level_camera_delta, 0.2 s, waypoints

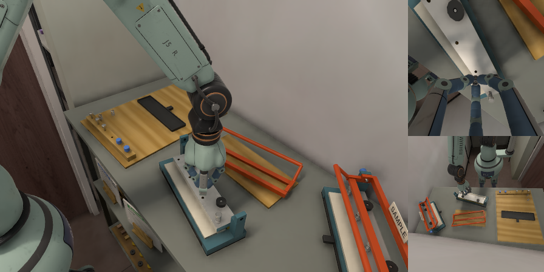R 12 514 444, -1 100 -2, 84 0 -54, 8, tips 0 -13 146, 10 5 146, -10 6 146. Base. Camera 614, 2 63 78, 100 -3 0

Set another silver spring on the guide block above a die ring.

R500511500500500500492t500506497i492496496m507496496 B500500500
